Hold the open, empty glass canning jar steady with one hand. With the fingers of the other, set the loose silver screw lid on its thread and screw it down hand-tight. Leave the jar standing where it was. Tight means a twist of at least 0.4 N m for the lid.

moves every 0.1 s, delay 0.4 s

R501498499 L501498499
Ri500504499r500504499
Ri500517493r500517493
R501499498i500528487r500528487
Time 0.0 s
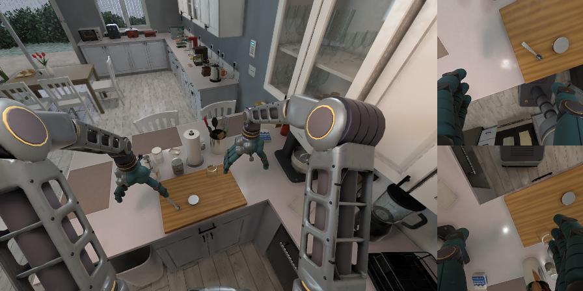C543 R536701420500600500400500501202t500381732i537616735m500616735r463616735e562560325 L395716383500600500600500499201t500620732i537383734m500383734r463383734e408551303

Ri500537478r500537478
Ri500527482r500527482
Ri500519485r500519485 L501498498
Ri500510491r500510491
Ri500506495r500506495
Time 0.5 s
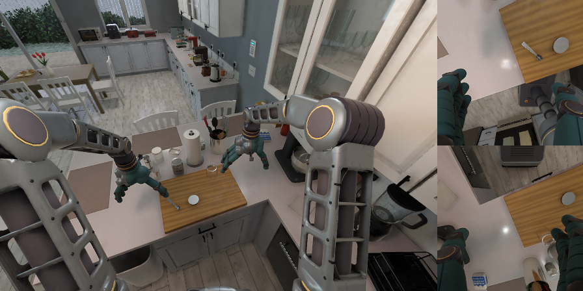C543 R536701420500600500400500501202t500381732i537650718m500616735r463650718e562560324 L395716383500600500600500499201t500620732i537383734m500383734r463383734e408551303

Rt500501500 Lt500499500i500501500m500501500r500501500
R501499499499502500500t500505500m500495500 L503498499t500495500i500505500m500505500r500505500
R500500500498504500500 L504499500500499500500i500505500m500505500r500505500
R498503502495509501500t500504500 L508500502500498500500t500495500i500505500m500505500r500505500
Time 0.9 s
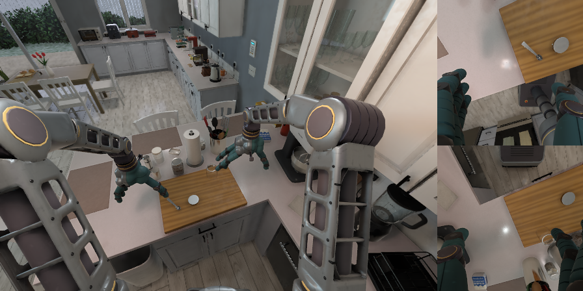C543 R536701420500600500400500501202t500380732i537663707m500616735r463663707e562560324 L395716383500600500600500499201t500620732i537383734m500383734r463383734e408551303

R496506504492514501500t500504500m500496500 L511501503500498500500t500496500i500504500m500504500r500504500
R494509506489518502500m500496500 L517502505500497500500i500505500m500505500r500505500
R491511507488520503500t500503500m500496500 L521504507500496500500t500497500i500504500m500504500r500504500
R490514508488521504500t500503500m500496500 L525504508500496500500t500497500i500504500m500504500r500504500
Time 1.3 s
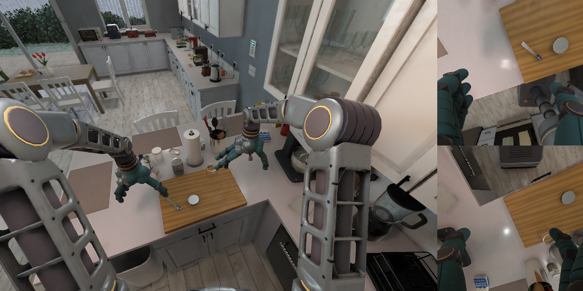C543 R536702421499600495401500511197t500386732i537664706m500611735r463664706e561562327 L397716384500600500600500500196t500614732i537389735m500389735r463389735e409551304

R488517508489521505500t500504500m500496500 L528505509500497500500t500497500i500504500m500504500r500504500
R488519508489521506500m500496499 L530507510500497500500t500497500i500504500m500504500r500504500
R487519509490521507500t500503499m500497499 L531508510500497500500t500496500i500504500m500504500r500504500
R488520509490521508500t500505499m500496499 L531509510501496500500i500504500m500504500r500504500
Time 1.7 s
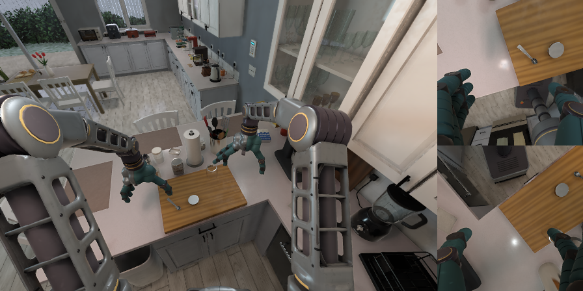C543 R531707423492598480408500539187t500390732i537664706m500605735r463664706e558575338 L406719387500600500600500506186t500610732i537395735m500395735r463395735e413552307

R487520508491521509500t500503499m500495500 L531508510501496500500t500496500i500504500m500504500r500504500
R488520507492521510500t500508500m500494500 L530509509500497500500t500495500i500504500m500504500r500504500
R489519507493521511500t500503500 L530510510501497500500i500504500m500504500r500504500
R489519507493521511500t500508500m500495500 L529511510501497500500t500492500i500504500m500504500r500504500
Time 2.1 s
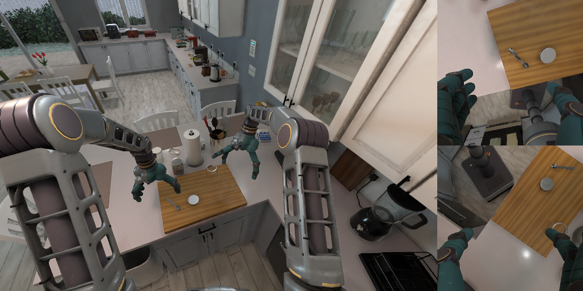C543 R526714426478593471421501562179t500394732i537664706m500601734r463664706e558591348 L416722391500600500599500510177t500606732i537400735m500400735r463400735e419554313

R489520507494522512500t500500501i500499501m500494501r500499501 L529512510501496500500t500497500i500504500m500504500r500504500
R488521507495522512500t500506502i500492506m500485502r500492506 L529513510501496499500t500493500i500504500m500504500r500504500
R490521506496522513500t500502500i500501500m500496500r500501500 L528515509500497499500t500498499i500504500m500504500r500504500
R489520505497522513500t500508499m500498499 L526515509501497500500t500493499i500504500m500504500r500504500e514516520
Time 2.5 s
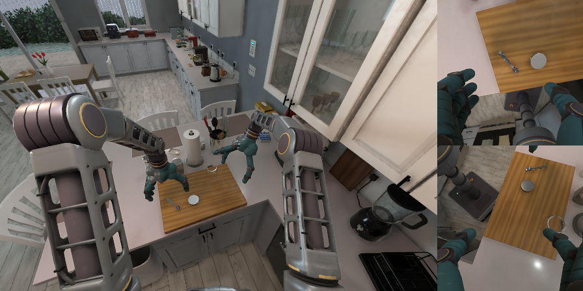C543 R519723430455584470446501584164t500402732i537664706m500594734r463664706e564604353 L429728396499600500599501516165t500598733i537405735m500405735r463405735e427557320

R490521505498522513500t500501499i500504497m500499499r500504497 L525517508501497500500t500498499i500504500m500504500r500504500e514517519
R489520505499522513500t500506501i500494505m500487501r500494505 L524519508501496499500t500493500i500504500m500504500r500504500
R490522504500522514500t500502500i500501500m500497500r500501500 L523520508501496499500t500498500i500504500m500504500r500504500
R490521504501523514500t500505500m500498500e535515493 L521521507501496500500t500493500i500504500m500504500r500504500
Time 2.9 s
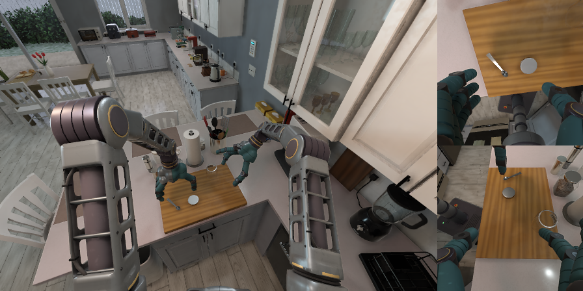C543 R514731433436574479470501595154t500405733i537663708m500587735r463663708e574611353 L439734400499600499598501521156t500594732i537409735m500409735r463409735e434562327

R491521502501523513500t500504499i500504497r500504497e537517491 L519522506501497500500t500498500i500504500m500504500r500504500
R491520501502522513500t500509499m500498499e541523489 L514523504501497500500t500493500i500505500m500505500r500505500
R492520500503522513500t500503500i500497502m500493500r500497502e546531486 L510522503502497499500t500498500i500505500m500505500r500505500
R493518500504522513500t500508501i500494506m500484500r500494506 L508520502502496499500t500493500i500505500m500505500r500505500
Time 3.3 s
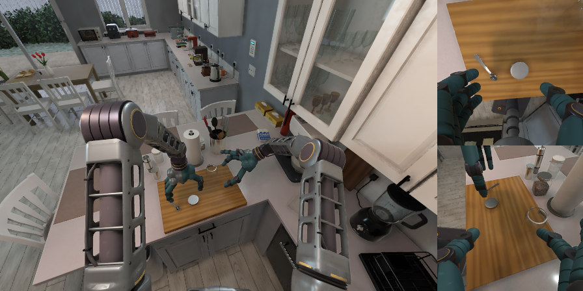C543 R509740437420561500500500600144t500409733i537663708m500581735r463663708e587615351 L449743404499600499596501527147t500589732i537414735m500414735r463414735e441568334

R494515499505522512500t500503500i500500499m500497500r500500499e552547479 L505518501501496499500t500498500i500505500m500505500r500505500
R495512498506522512500t500508500m500499500e548550477 L503516500501496500500t500493500i500505500m500505500r500505500
R496511497506521511500t500501500i500502498m500498500r500502498e543557476 L501513500501497500500t500493500i500505500m500505500r500505500
R496510496506519510500t500499499i500502499m500499500r500502499e540567472 L500511499501497500500t500491500i500505500m500505500r500505500
